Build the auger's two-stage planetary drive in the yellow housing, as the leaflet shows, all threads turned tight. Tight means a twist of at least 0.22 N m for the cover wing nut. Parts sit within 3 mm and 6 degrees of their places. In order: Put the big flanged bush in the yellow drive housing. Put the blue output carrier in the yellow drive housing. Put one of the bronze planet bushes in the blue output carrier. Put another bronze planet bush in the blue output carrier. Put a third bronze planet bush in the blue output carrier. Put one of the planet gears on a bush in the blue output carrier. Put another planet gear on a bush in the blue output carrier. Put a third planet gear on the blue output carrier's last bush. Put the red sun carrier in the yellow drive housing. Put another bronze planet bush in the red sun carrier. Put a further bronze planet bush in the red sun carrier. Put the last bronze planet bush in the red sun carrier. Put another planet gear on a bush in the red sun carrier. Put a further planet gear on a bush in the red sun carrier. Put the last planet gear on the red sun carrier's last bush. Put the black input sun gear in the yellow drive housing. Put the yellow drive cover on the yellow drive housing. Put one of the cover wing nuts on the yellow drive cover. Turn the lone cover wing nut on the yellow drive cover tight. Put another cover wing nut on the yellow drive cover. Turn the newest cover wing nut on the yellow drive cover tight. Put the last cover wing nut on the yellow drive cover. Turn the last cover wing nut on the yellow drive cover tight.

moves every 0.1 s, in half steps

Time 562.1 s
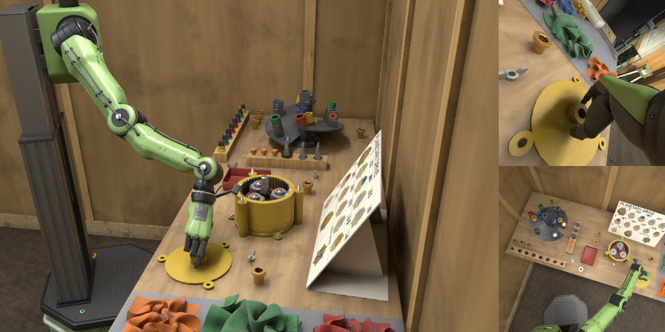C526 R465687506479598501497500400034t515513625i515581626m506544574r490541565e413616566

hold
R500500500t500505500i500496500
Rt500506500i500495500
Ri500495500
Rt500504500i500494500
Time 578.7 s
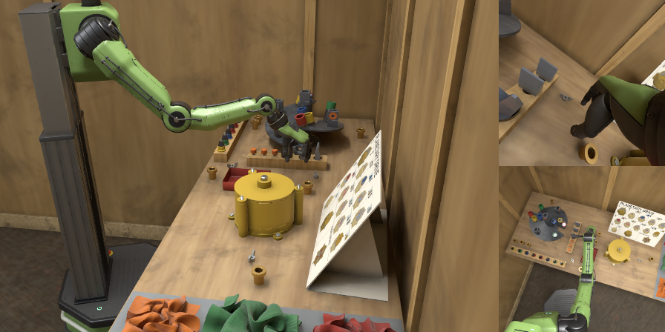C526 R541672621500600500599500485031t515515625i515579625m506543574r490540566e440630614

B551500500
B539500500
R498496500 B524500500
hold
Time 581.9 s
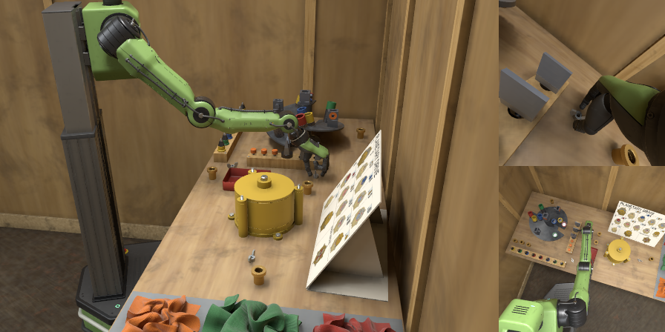C526 R556689626500600500600500491015t515525624i515568625m507543574r490540566e459629620

R500512500
hold
hold
Rt500505500i500497500
Rt500506500i500496500
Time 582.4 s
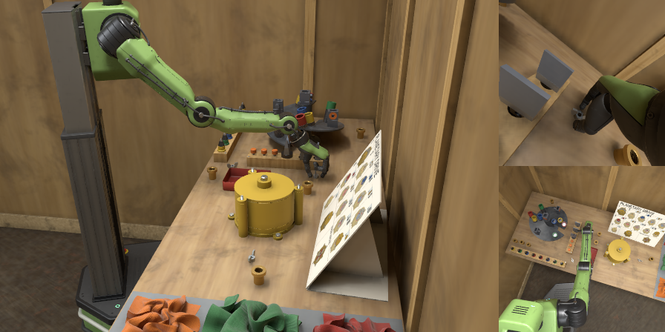C526 R556690626500600500600500491014t515526624i515568625m507543574r490540566e459628621

Ri500496500
Rt500505500i500495500
Rt500504500i500495500
R498504500t500504500i500494500
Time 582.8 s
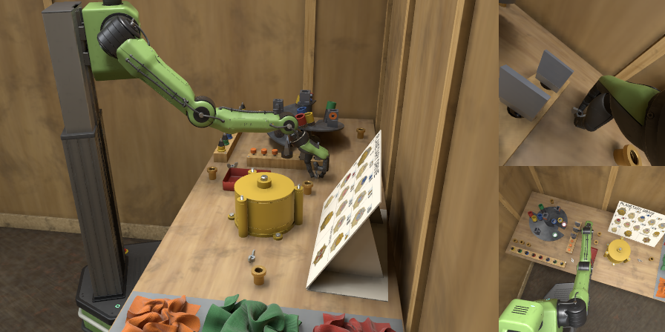C526 R556690626500600500600500491006t515533624i515564626m507543574r490540566e459628621

Rt500502500i501493500
Rt501503499i501495499
Rt501508498i502491497m500500498r500500498
Rt501513496i502488495m500500497r500500497
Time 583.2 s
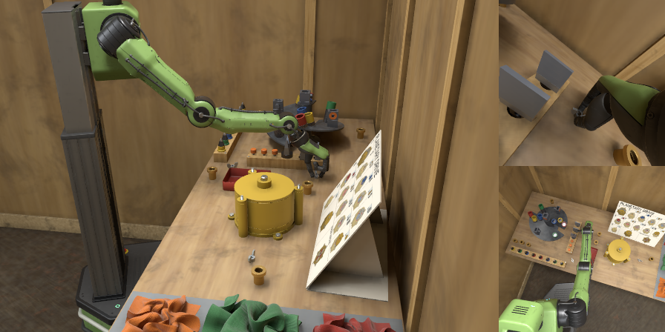C526 R556690626501600500600499491005t515533625i516562626m507543574r490540566e459629621

R498502500t501512496m500500497r500500497
R500484500t501513496i501488496m500500497r500500497
R501464496500502500500m500500497r500500497
R498448471502512502500m500500497r500500497
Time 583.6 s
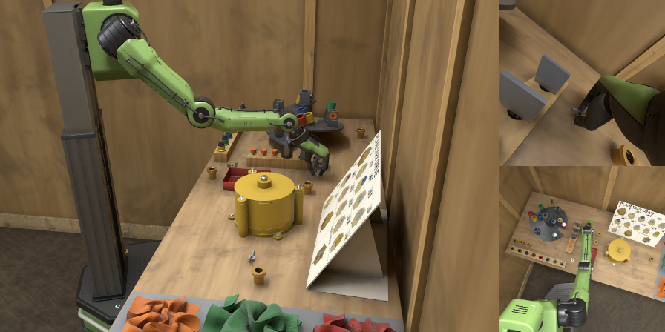C526 R556686626500600500600500490003t515534624i515561625m507543570r490540562e459629620

R489448444501522506500
R486454422501530506500m500500497r500501497
R483462411501534506500
R479464409501536506500m500500497r500501497
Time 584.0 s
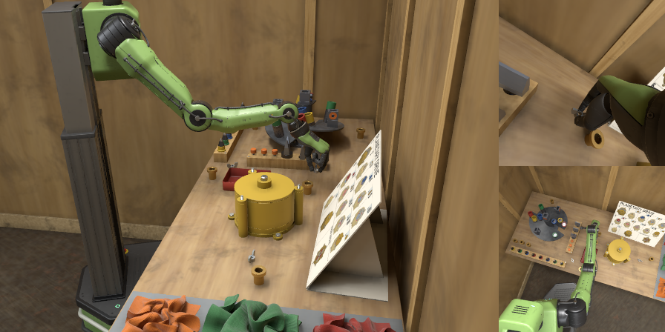C526 R553677611496600502596504471004t515534624i515561625m507544567r490541558e458629612

R477464410501536506500
R475462412501536506500m500500497r500501499
R473460414499536504500
R470458416499536504500m500501498r499502499
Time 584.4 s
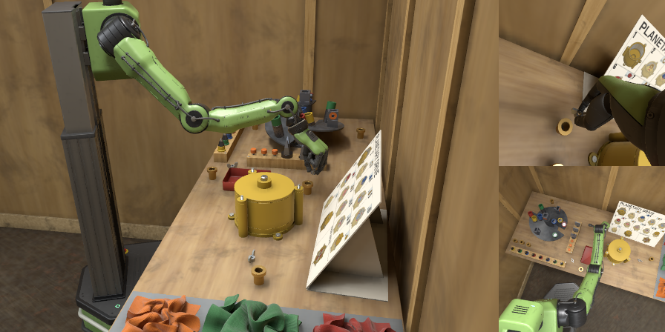C526 R548669593493600504584508447004t515534624i515561625m507544564r490542556e457627602

R470456420500536502500
R467454423498536502500
R465454425498536500500
R465454427498536500500
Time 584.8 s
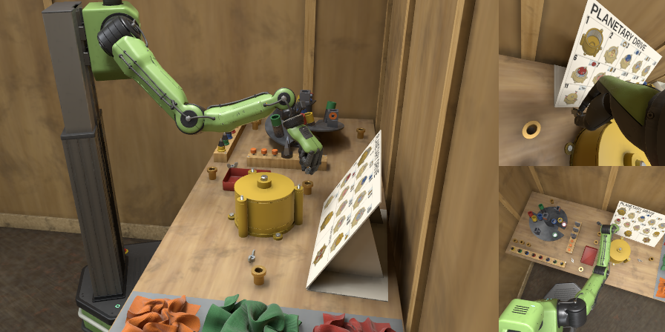C526 R542660576494600505567508426004t515534624i515561625m507545563r489544556e455625592

R463456431496536499500
R461466430496536498500
R459478430494536497500
R458488434494534497500
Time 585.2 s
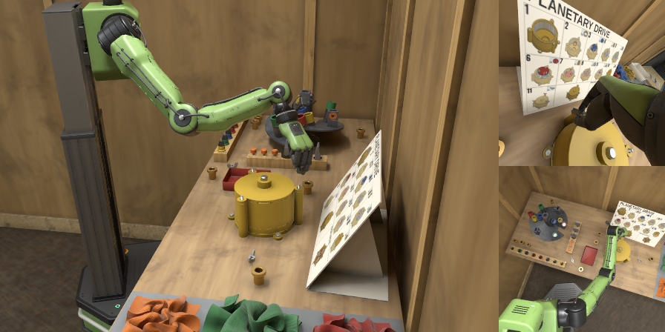C526 R534653561497600504545505411004t515534624i515561625m507545563r489544556e452622584

R463492441495530495500
R472494454495522495500
R480496469496514498500
R488498484498508500500
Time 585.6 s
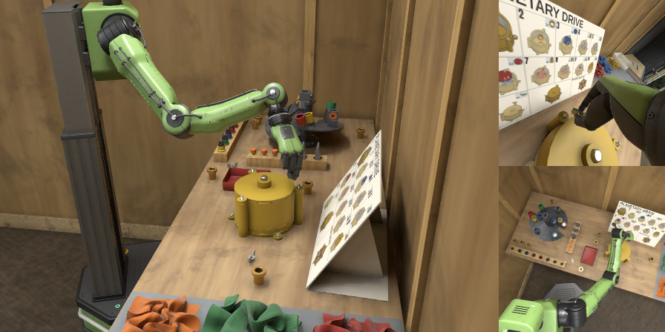C526 R528651551500600500529500404004t515534624i515561625m507545563r489544556e448621578

hold
hold
hold
hold
R508502503500494500500t503513496
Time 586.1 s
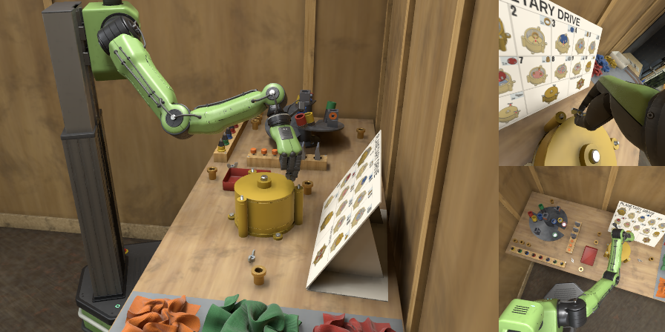C526 R528651551500600500528500404004t515534624i515561625m507545563r489544556e448621577

R515506508500488500500
R523512511500484500500
R527514513500482500500
R521518511500484500500
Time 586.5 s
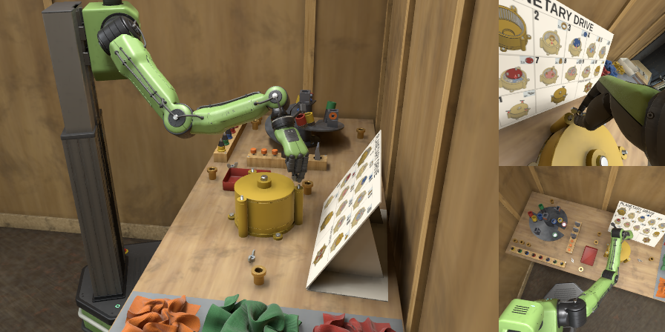C526 R533654553500600500539500408004t516534624i515561625m507545563r489544556e449621579

R511520505500490500500
R504514502
R502504502500498498500
hold
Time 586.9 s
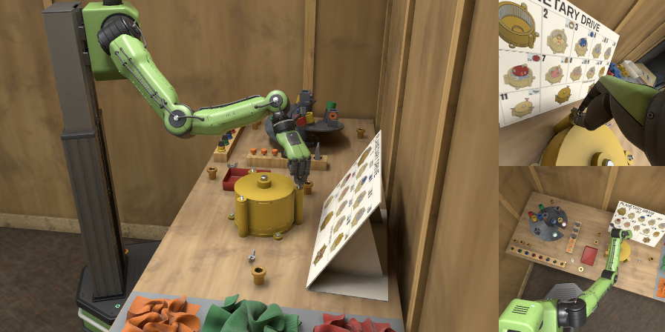C526 R534656553500600500542500409004t516534624i515561625m507545563r489544556e449622580

hold
Rt500512496
hold
R500500500
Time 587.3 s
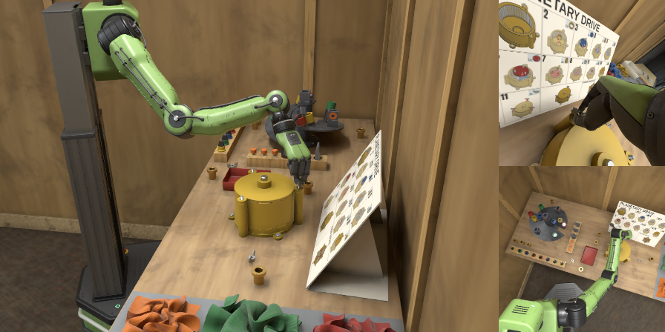C526 R534656553500600500542500409004t515534624i515562625m507545563r489544556e449622580

R500504500
R500506500
R498508502
R498508502500498500500
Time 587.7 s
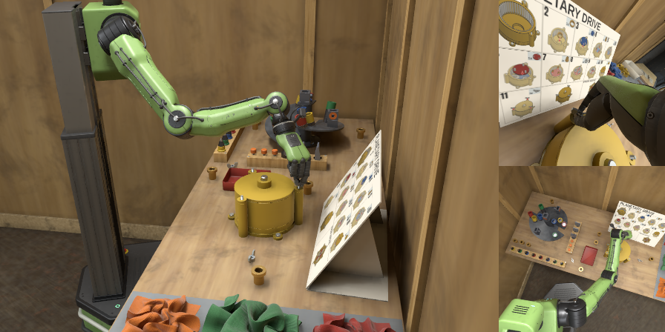C526 R533658553500600500542500409004t515534624i515562625m507545563r489544556e449622580

R500508500
R500506500
R500504500
hold
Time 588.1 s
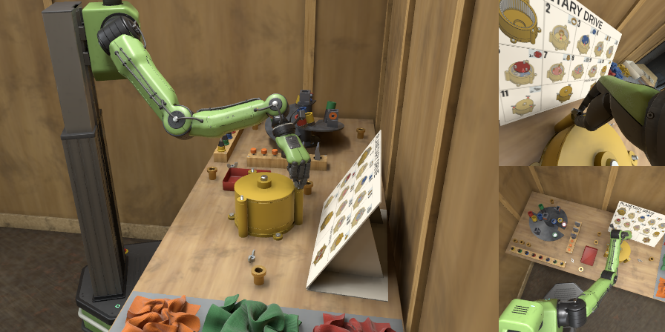C526 R533659553500600500543500410005t514533625i515561626m507545563r489544556e449623581

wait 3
Rt502507499i501494499
Rt500501500i500500501
Rt500499500i500501500
Rt500498499i500503499
Rt500497499i500504499
Rt501491500i500508500m500500502r500499502
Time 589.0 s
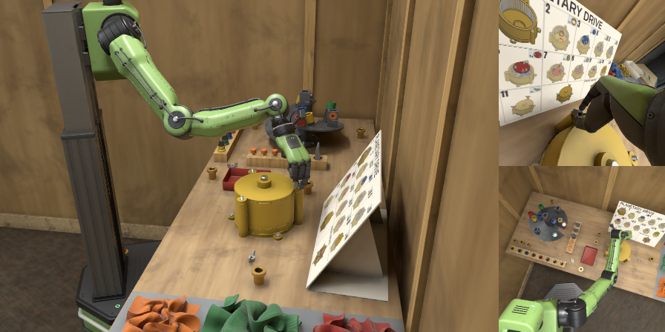C526 R534659553500600500543500410010t514530624i515565625m507545563r489544556e449623581

Rt501489500i500509500m500499507r501497506
Rt501492500m499499509r501497506
Rr500498507
Rm499500505
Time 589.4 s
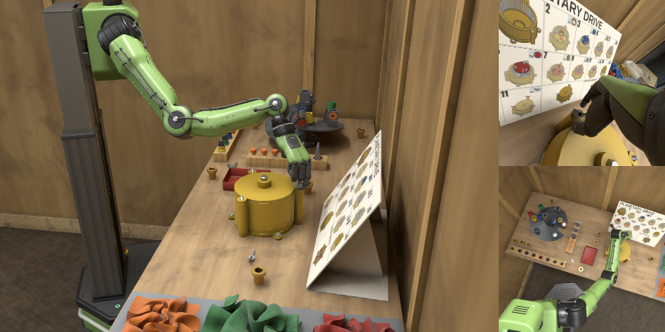C526 R534659553500600500543500410022t515521624i515573625m506543572r490540563e449623581

R489500505500504500500m500500503r500500503
R470498514500510500500r500500502
R460496525500512500500
R465496534500504500500
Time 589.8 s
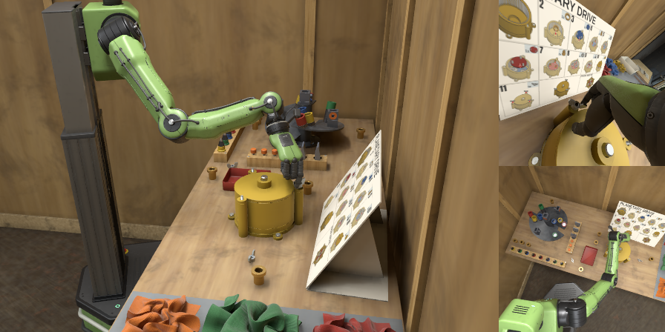C526 R528658557501600500538500407024t515520624i515576625m506543574r490540566e445625579

R483500540500494500500
R505500543500484500500i499496500
R524500533500478502500i500495500
R540500515500478500500i501494500
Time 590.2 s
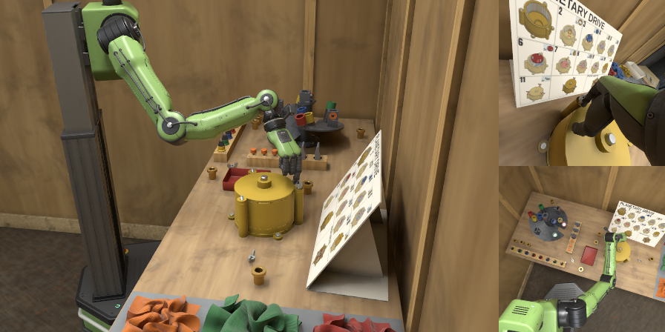C526 R529658563500600500548500412024t515520624i514575625m506543574r490540566e443627581

R545500494i502495500
R540500475i501497500
R521504460500506500500
R500504456500514500500i500503500
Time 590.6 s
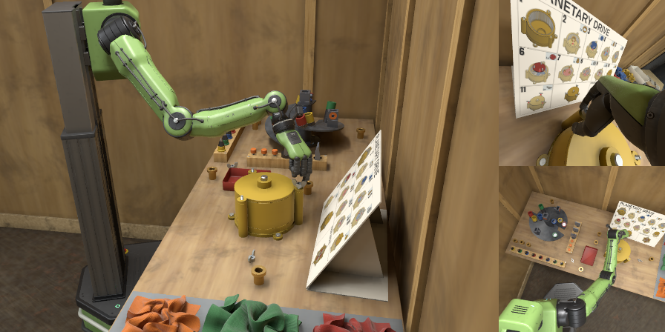C526 R535658558501600500548500412020t515520624i516567625m506543574r490540566e448624582

R476504465500520500500i500505500
R462502485500522500500i499506500
R457500509500516502500
R464500530500506502500i499502500
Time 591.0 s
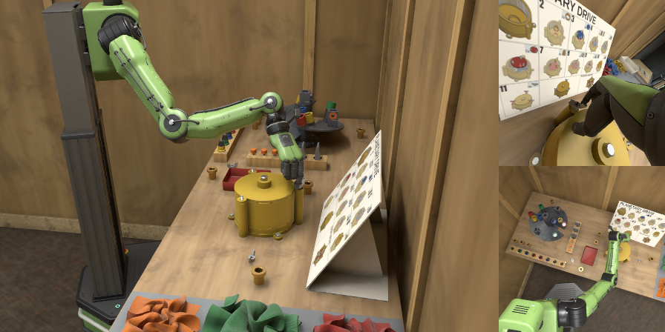C526 R528659557501600500538500407024t515521624i515576625m506543574r490540566e445625580

R481500540500494500500
R505500543500482500500i500497500
R524500531500478500500i500495500
R540500515500480500500i500493500
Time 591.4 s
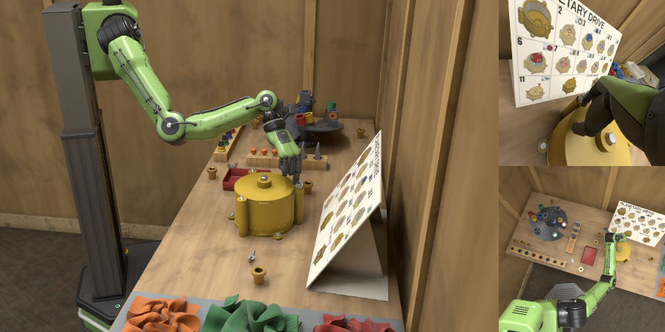C526 R528659563500600500548500412024t515520624i514575625m506543574r490540566e443628581

R547498494500486500500i501495500
R543500475500494500500i501497500
R523504463500506500500i501501500
R498504455500516500500i501504501
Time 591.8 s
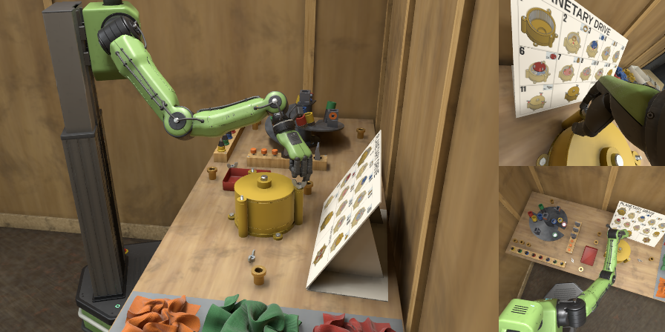C526 R535659558500600500548500412020t515520624i516568625m506543574r490540566e448624582

R476502465500520500500i500505501
R462502485500522500500i499506501
R457500509500516500500
R464500530500506500500i499502500
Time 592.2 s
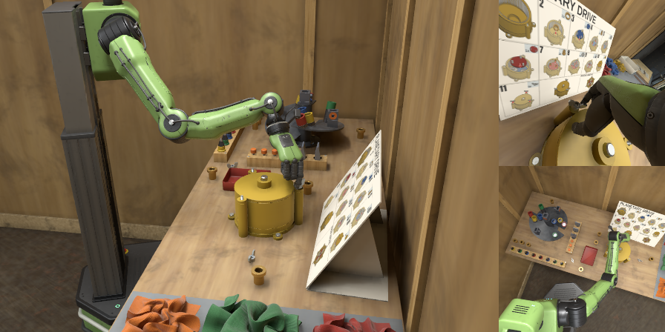C526 R528659557501600500537500407024t515521624i516577626m506543574r490540566e445625580

R481500540500492500500i499499500
R503500543500482502500
R524500531500478502500i500495499
R540500515500480500500i501493499
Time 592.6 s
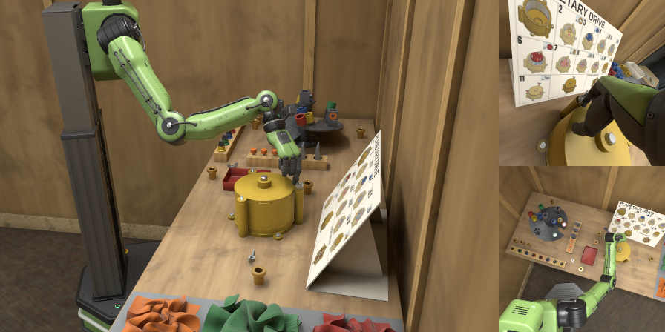C526 R528659563500600500548500412024t515520624i514575625m506543574r490540566e443628581

R547500496500486498500i501495499
R543500475i501497500
R523502463500506500500i501501500
R498504455500516500500i501504501
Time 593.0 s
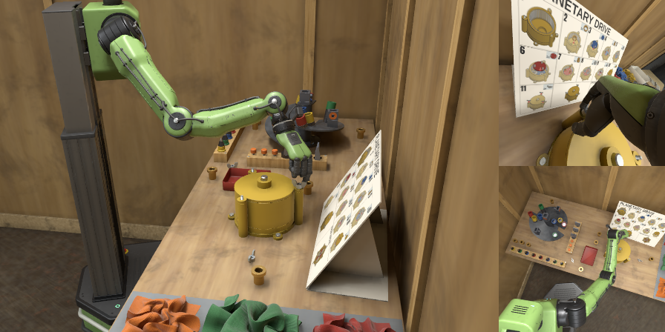C526 R535659558500600500549500413020t515520624i516568624m506543574r490540566e448624582

R476502465500520500500i500505501
R462500483500522500500i499506501
R459500507500516500500
R464500530500506500500
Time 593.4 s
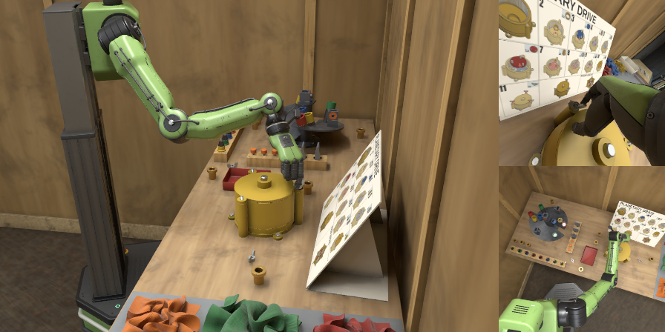C526 R528659557501600500538500407024t515521624i516577626m506543574r490540566e445625579

R481500542500492502500i499499500
R505500543500482502500i499497500
R526500532500478500500i500495499
R540500515500480500500i501493499
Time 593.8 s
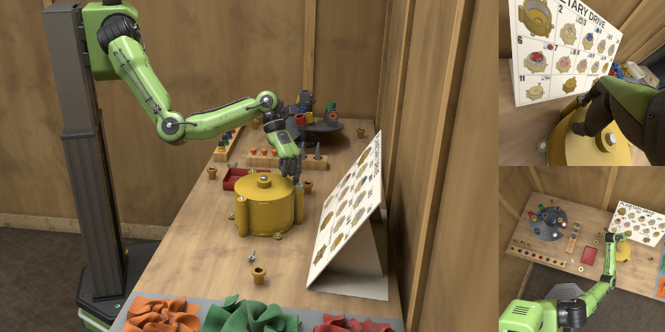C526 R528659563500600500548500412024t515520624i514575625m506543574r490540566e443628581

R545500496500486498500i501496500
R539500477500496498500i501498500
R524502471500502500500i501501501
R511502479i500504501
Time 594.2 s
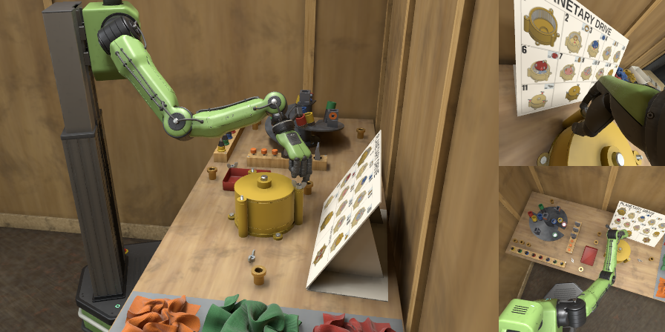C526 R535659560500600500550500414021t515520624i516569625m506543574r490540566e448625583

R501502490i500505501
hold
Ri500505500
Ri499505500
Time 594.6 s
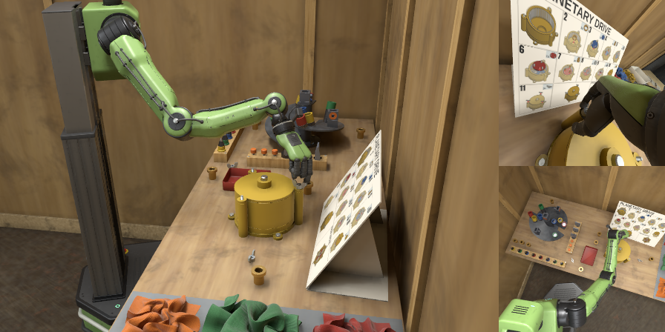C526 R535659559500600500550500414022t515521624i516571625m506543574r490540566e448625582

R501500496500502500500
R497500494500504500500i499504500
R495500489500506500500
R495500489500506500500
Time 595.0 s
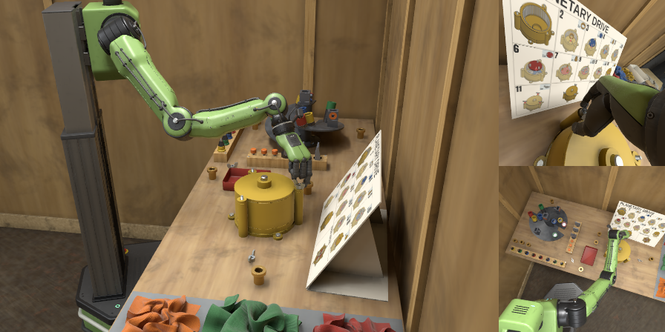C526 R534659558501600500548500412023t515521624i515573625m506543574r490540566e448624582

R493500489500508500500
R491500491500508500500
R489500491500508500500i499503500
R487500492500506500500i498503501
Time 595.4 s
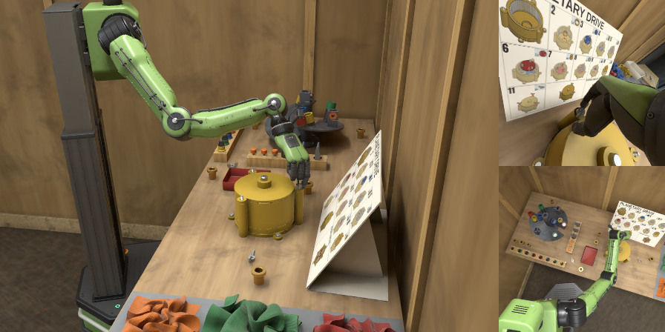C526 R533659556501600500544500410023t515521624i515574625m506543574r490540566e448624581

R487500494500506500500
R484500498500506500500
R486500500500506500500i499500500
R486500502500506502500i499498499
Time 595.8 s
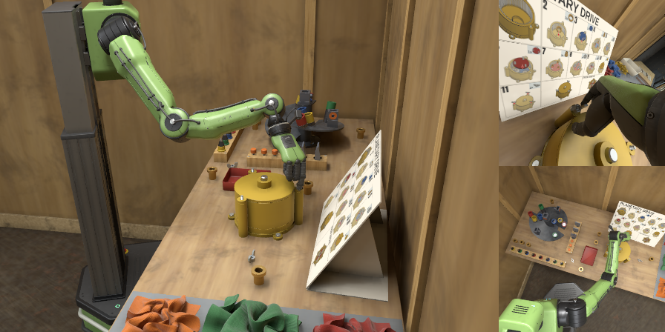C526 R530659555501600500540500408025t515521624i514577626m506543574r490540566e446625580

R487500504
R489500507500502500500i500497499
R489498509500502500500i500497500
R491498511i500496500
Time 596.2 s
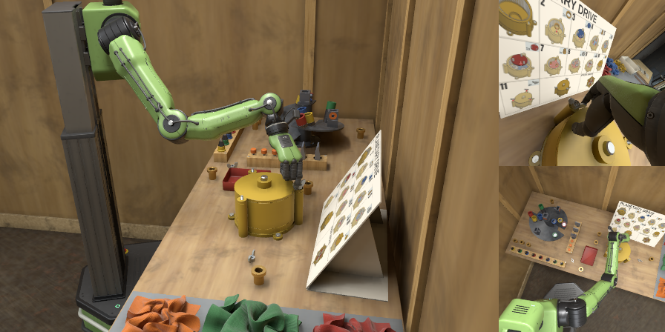C526 R528659557500600500538500408025t515520624i514577626m506543574r490540566e445625580

R491498511i500495500
R492500513i501493499
R494500513500498500500i501492499
R496500516500496500500i501491499
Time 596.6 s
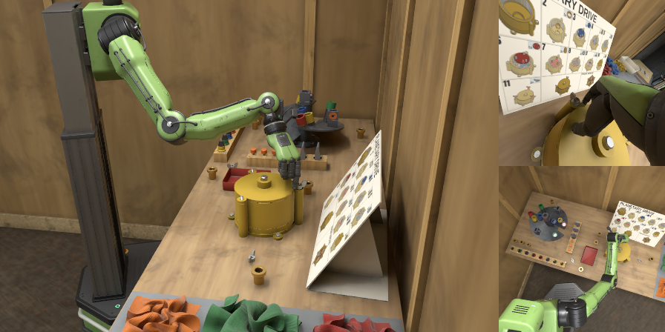C526 R527659558501600500539500408025t515520624i515578626m506543574r490540566e443626580

R498500518500496500500i501490499
R500498500500500500500i501489499
R501498496
Ri501490498
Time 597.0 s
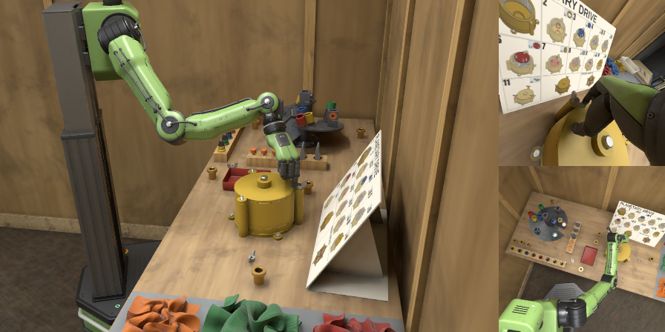C526 R527659558500600500539500408022t515520624i515572625m506543574r490540566e443626579

hold
hold
Ri500495499
hold
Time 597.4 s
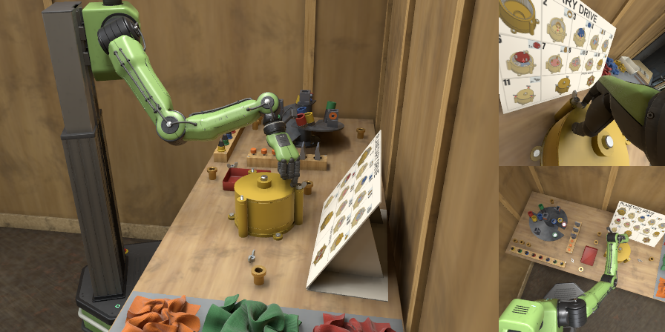C526 R527660558500600500539500408021t515520624i515570625m506543574r490540566e443626579

Ri500497500
hold
R499498504i501498500
hold
R501498504
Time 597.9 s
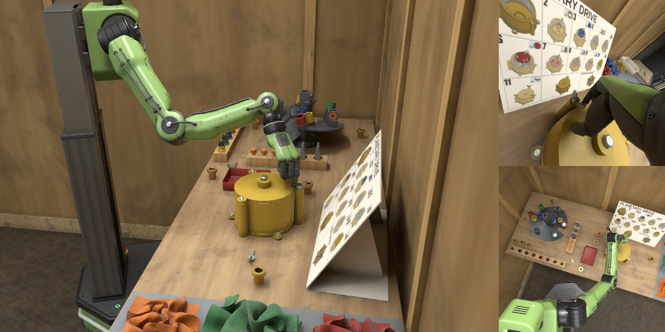C526 R527659559500600500539500408022t515521624i515572625m506543574r490540566e443627579

R502498512500496500500i500498500
R501498520500494500500
R499498520500494500500
hold
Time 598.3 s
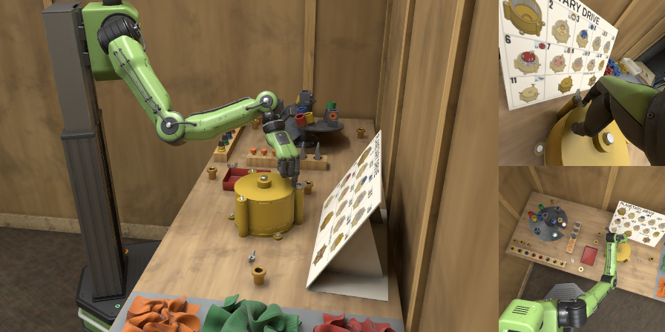C526 R526659561500600500542500409024t515521624i514576626m506543574r490540566e443627580

hold
Ri502492499
hold
Ri502491498
hold
Ri502490498
hold
R503498506i502490499
R507498507500496500500
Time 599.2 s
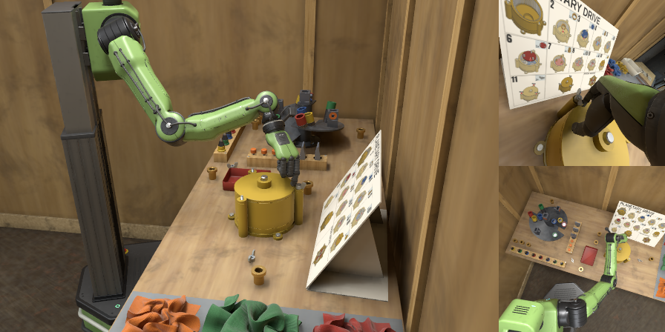C526 R526659561500600500542500409024t515520624i515575625m506543574r490540566e443627580

R508498515500492500500i502489499
R511498524500488498500
R511498524500490498500i503488498
Ri504485498
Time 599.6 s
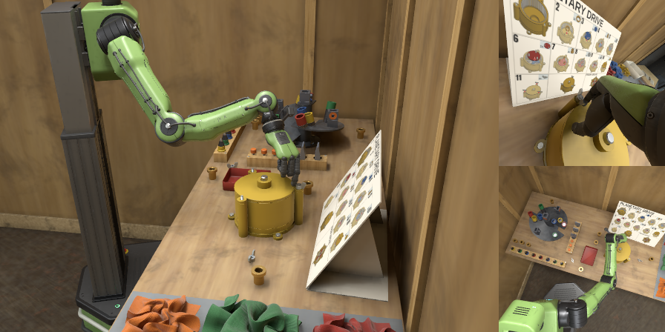C526 R526659562500600500546500411026t515520624i513579626m506543574r490540566e442628581

Ri504483498
R512498518
Ri504481497
Ri505480497
Ri505478496
hold
R512498518i505483497
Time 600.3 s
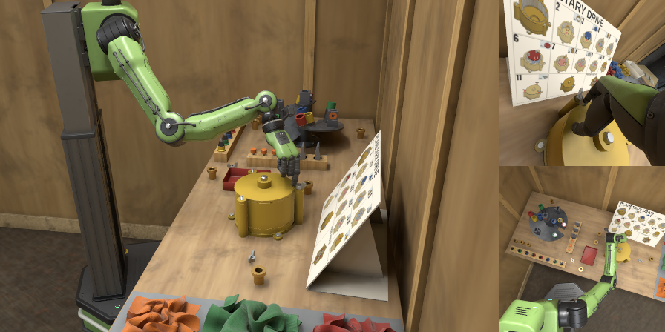C526 R526659562499600500546500411026t515520624i513578625m506543574r490540566e443628581

R509498507500500498500t500504500i503490499
R503494492500508498500i502493500
R497474492501516496500
R490448499501520494500t500499500i501499500
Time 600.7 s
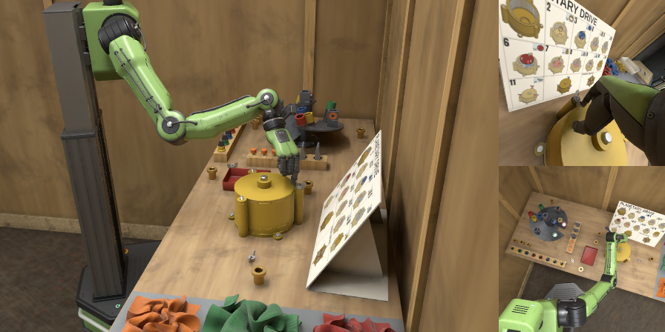C526 R526656561501600500538500407020t515524624i515574626m506543574r490540566e443627580

R472442511499522490500t500502499i501495499m500500499r500500499
R455458522500522488500t501508498i501491498m500500497r500500497
R454476526499520490500t501511498i501489498
R465486522501514492500t499499501i499499501m500500502r500500501
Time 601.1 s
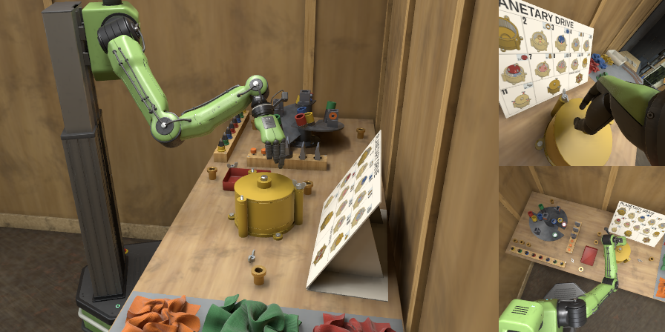C526 R518648565509600499524497403008t516532622i516565624m506543571r490540563e440627577

R480494514501508496500t499496501i499502501m500500502
Rt499494502i499504501m500500502
R500500502t500500501i500498500
R500500502500500500500t500499500i500501500
R502500502i500499500
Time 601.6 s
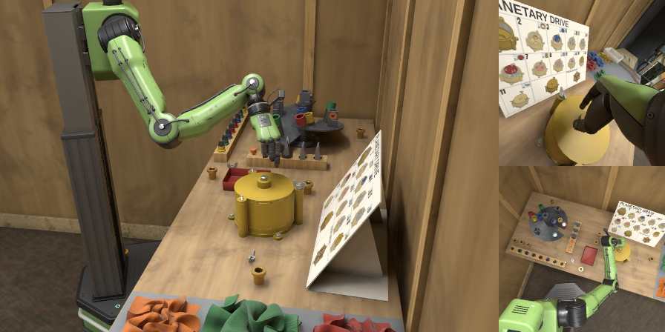C526 R516647566511599499521497402014t515526624i515568625m506543574r490540566e438627576

R500500502t500499500
B497500504
R500500502500500500500 B491500514
B483500528
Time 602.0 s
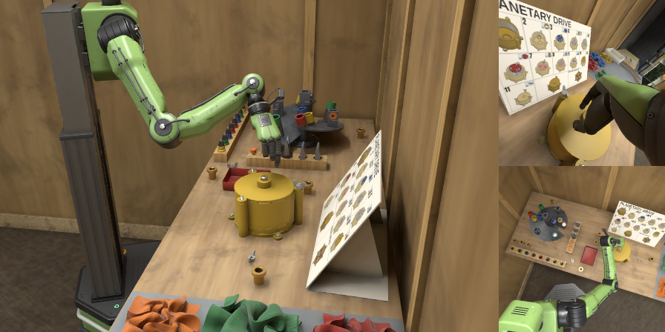C526 R517648569510599500524497403015t515526624i515568625m506543574r490540566e438628577

B474499541
R498498502 B467498553
R498498502 B461498562
R500498502 B456497568
